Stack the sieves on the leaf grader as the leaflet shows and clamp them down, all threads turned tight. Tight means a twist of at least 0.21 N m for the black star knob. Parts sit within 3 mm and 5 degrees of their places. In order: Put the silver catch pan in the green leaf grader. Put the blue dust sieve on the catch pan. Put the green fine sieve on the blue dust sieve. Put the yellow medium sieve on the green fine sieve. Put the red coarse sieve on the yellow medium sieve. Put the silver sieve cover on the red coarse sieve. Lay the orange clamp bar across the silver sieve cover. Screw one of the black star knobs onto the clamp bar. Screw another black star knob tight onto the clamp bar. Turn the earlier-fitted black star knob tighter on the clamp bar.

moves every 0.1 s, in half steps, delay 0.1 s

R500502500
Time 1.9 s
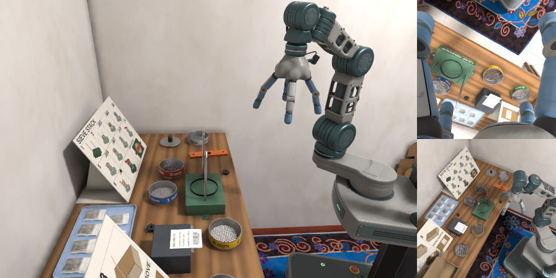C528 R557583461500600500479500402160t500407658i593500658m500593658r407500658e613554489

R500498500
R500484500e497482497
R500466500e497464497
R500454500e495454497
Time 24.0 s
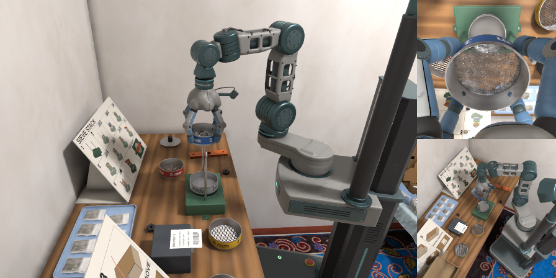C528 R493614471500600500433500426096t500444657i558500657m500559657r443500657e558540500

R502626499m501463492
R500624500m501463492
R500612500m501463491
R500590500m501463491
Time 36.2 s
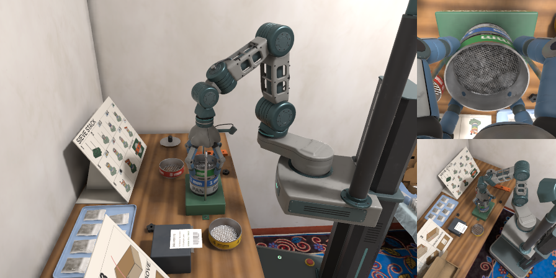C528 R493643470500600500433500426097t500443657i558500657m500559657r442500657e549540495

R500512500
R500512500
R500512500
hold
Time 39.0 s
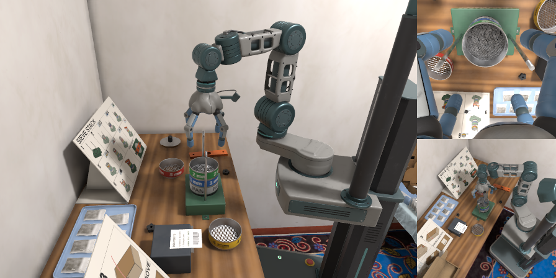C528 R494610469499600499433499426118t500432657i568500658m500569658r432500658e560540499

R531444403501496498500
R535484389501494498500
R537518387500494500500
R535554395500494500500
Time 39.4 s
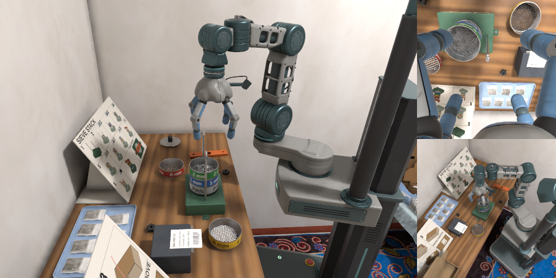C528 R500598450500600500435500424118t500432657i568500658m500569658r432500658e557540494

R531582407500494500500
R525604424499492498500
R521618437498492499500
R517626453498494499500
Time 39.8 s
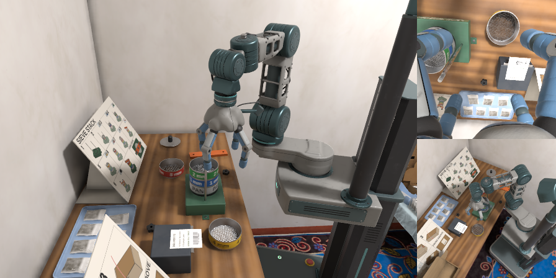C528 R506612431500600501439501421118t500432657i569500658m500569658r432500658e551540486

R512630465498494501500
R509632474
R507630481496496501500
R505620488
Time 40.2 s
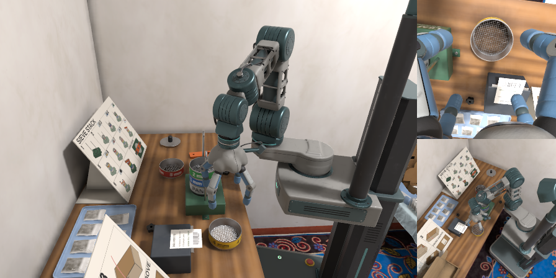C528 R509639422500600501442501419118t500432657i569500658m500569658r432500658e544540474

R503604495498498501500
R501578498498498501500e476520468
R500552500
R501526502
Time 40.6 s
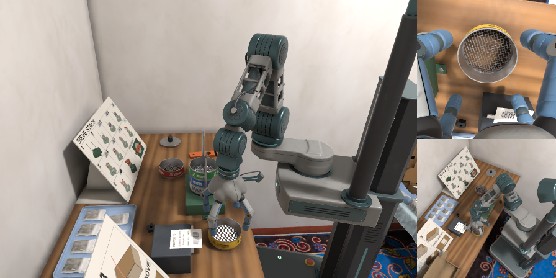C528 R510660421500600501443501418118t500432657i569500658m500569658r432500658e537544463

hold
hold
hold
R502516501
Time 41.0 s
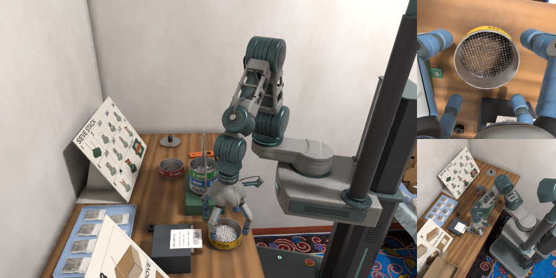C528 R510663421500600500443500418118t500432657i569500658m500569658r432500658e536546462

R504530499
R502544499
R500548500
R500542500
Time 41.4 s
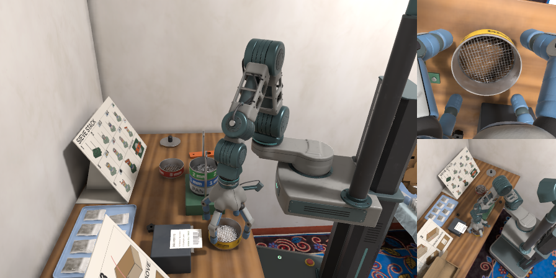C528 R510668421500600500443500418118t500432657i569500658m500569658r432500658e534547459

R500530500t500507500i494500500m500494500r506500500
R500518500t500513500i488500500m500488500r512500500
R500510500t500512500i488500500m500488500r512500500
Rt500505500i495500500m500495500r505500500
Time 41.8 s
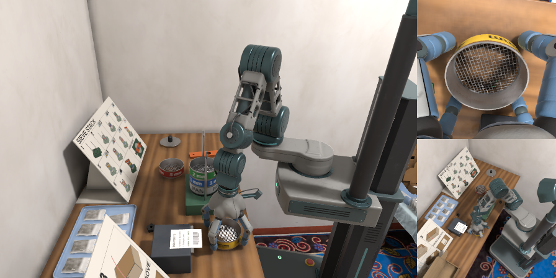C528 R510674421500600500443500418107t500438657i564500658m500564658r437500658e532550454

Rt500501500m500499500
Rt500512499i483500498m500482498r517500498
Rt500523496i466500493m500465493r534500493
Rt500531493i455500487m500455487r545500487
R500490500
R501468502t500528494i458500488m500457488r542500488
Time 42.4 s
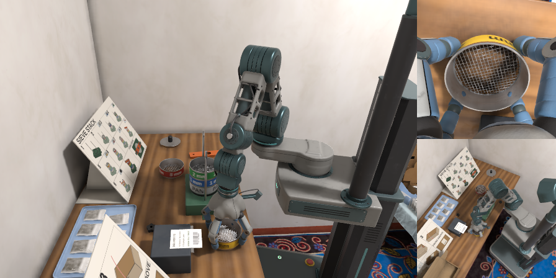C528 R510674421500600500443500418096t500444657i558500657m500559657r442500657e532550454

R501436502t500527494i460500489m500459489r540500489
R499402502t500525495i461500490m500461490r538500490
R498380507500502500500i463500491m500462491
R497372511502504499500t500524495r537500491
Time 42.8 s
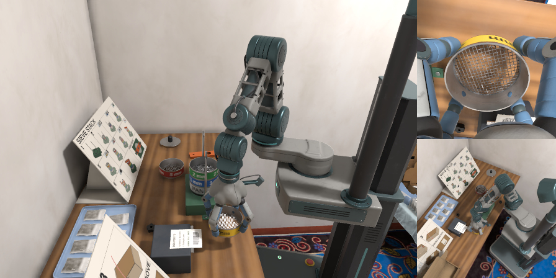C528 R510658421499600500443499418096t500444657i558500657m500559657r442500657e537545463

R495370518502504499500i464500491m500463491r536500491
R490370524501504498500
R488372535501506498500
R484376544502508499500
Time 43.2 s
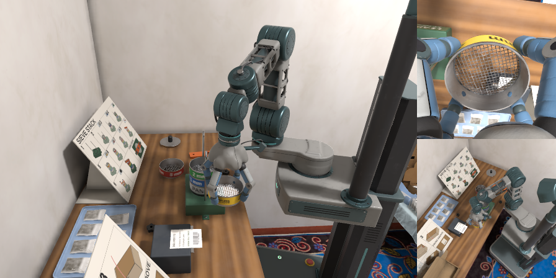C528 R509631425500600500441500419096t500444657i558500657m500559657r442500657e546540479

R481382556502508499500
R477388568500506500500
R471402584500506500500
R467420598502506499500
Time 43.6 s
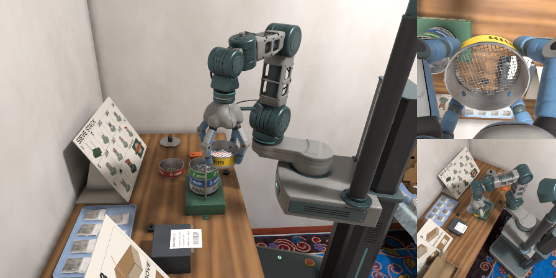C528 R504606437499600499437499422096t500444657i558500657m500559657r442500657e554540489

R463450607502506499500
R461482612502506499500
R465520605
R470556586
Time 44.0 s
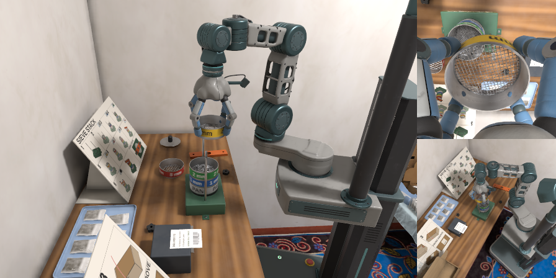C528 R497598459500600499434499425096t500444657i558500657m500559657r442500657e559540496

R478588559502502499500
R487612533e489498512
R496620514
R500614506501502502500
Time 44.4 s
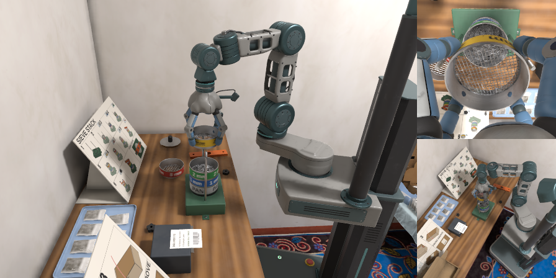C528 R493616470501600500434501425096t500444657i558500657m500559657r442500657e559540499

R501594502
R500568500
R500540500
hold
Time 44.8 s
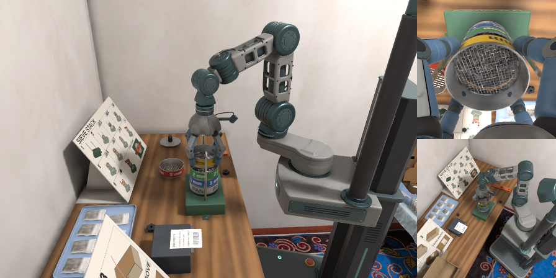C528 R493634471500600500433500426096t500444657i558500657m500559657r442500657e554540497

R502506499
hold
R500502500
hold
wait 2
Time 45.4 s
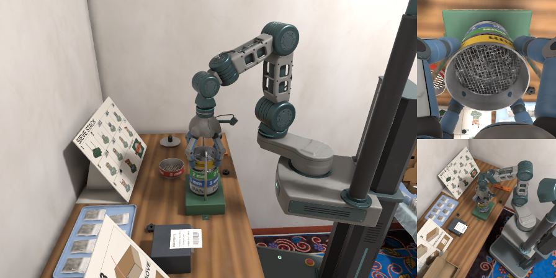C528 R493635471500600500433500426096t500444657i558500657m500559657r442500657e553540497

R500504500
R499508498
R500512500
R500512500
R500512500
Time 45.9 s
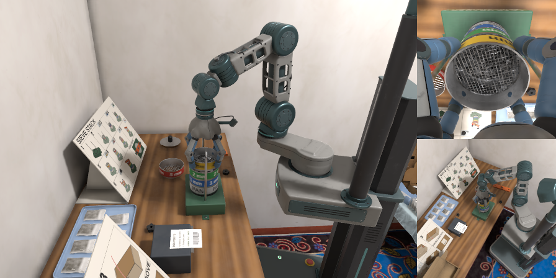C528 R493636471500600500433500426096t500444657i558500657m500559657r442500657e553540497

R500512500
R500512500
R500510500
hold
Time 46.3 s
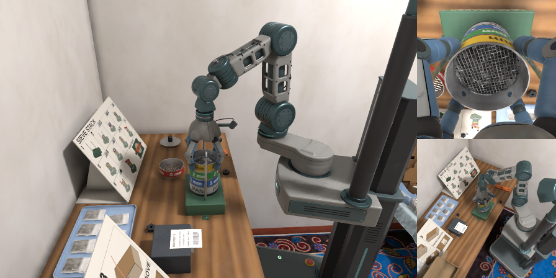C528 R493638471500600500433500426096t500444657i558500657m500559657r442500657e552540496

R500502500
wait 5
Rt500517498i475500496m500474496r525500496
R500500500t500505500i493500500m500492500r507500500
Rt500499500i501500500m500501500r499500500
Rt500497500i503500500m500503500r497500500
Rt500494500i505500500m500505500r495500500
Rt500488500i511500500m500511500r489500500
Rt500491500i508500500m500508500r492500500
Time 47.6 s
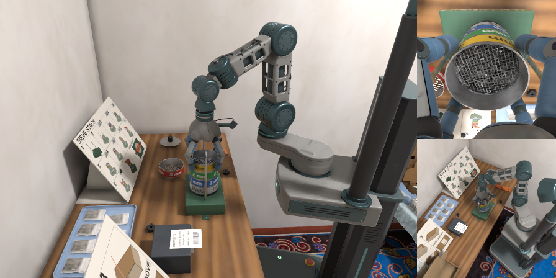C528 R493638471500600500433500426104t500440657i561500658m500562658r439500658e552540496

Rt500496500m500503500
R500500500i501500500r499500500
R500482500
R500458500
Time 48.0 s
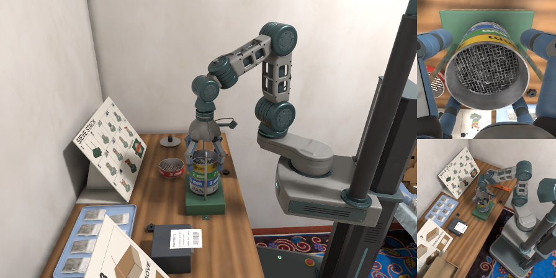C528 R493638470500600500433500426119t500431657i569500658m500569658r431500658e552540496

R500424500
R501398502
R494388508
R486394517
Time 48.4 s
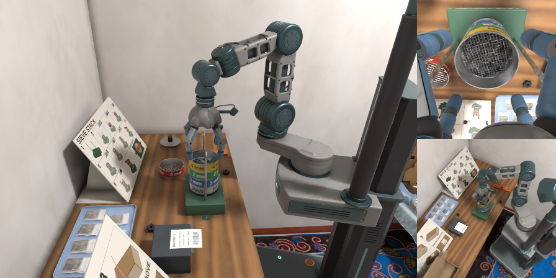C528 R493623471499600500433500426118t500431657i569500658m500569658r431500658e557540499

R469414536
R453440558
R436474580
R426506593
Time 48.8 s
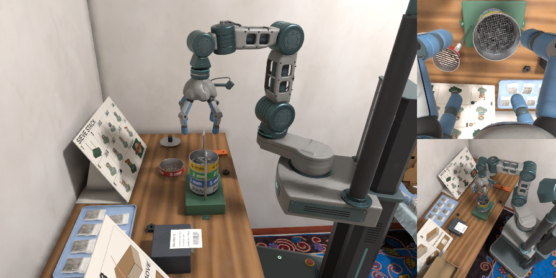C528 R488604478500600500433500426118t500431657i569500658m500569658r431500658e557540499

R424540594
R427566591
R434586580
R444600569
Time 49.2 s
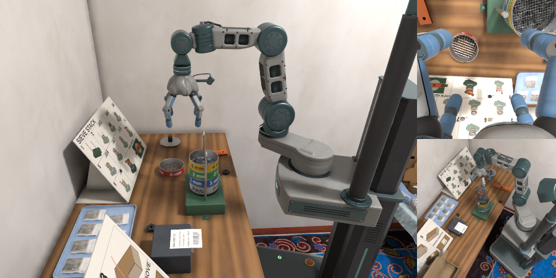C528 R473609496501600499433500426118t500431657i569500658m500569658r431500658e544542501

R453614558
R463622549
R472628538
R479630527
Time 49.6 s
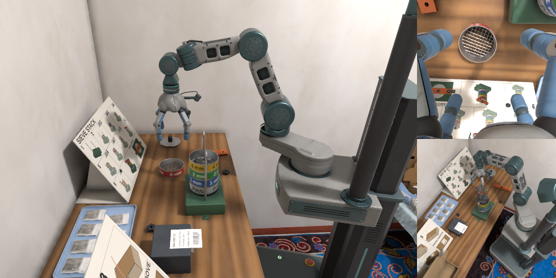C528 R463631509501600500433500426118t500431657i569500658m500569658r431500658e531547504

R487622519
R493608512e465536515
R498582507
R499556502
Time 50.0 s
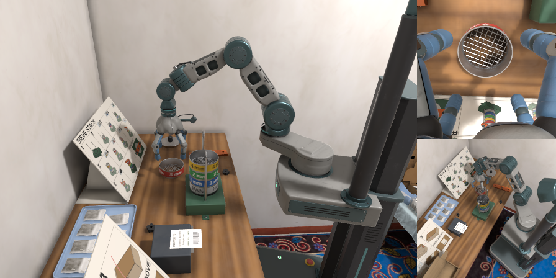C528 R459656513501600500433501426118t500431657i569500658m500569658r431500658e521555507

R500530500
hold
hold
R500502500
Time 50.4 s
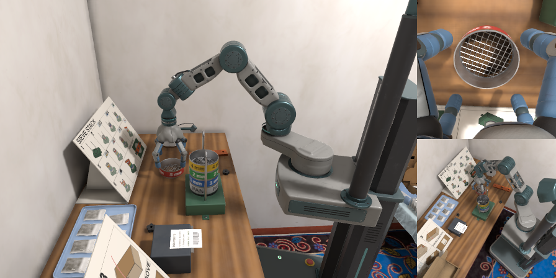C528 R459663513500600500433500426118t500431657i569500658m500569658r431500658e518557508

hold
hold
R502516499
R504530501
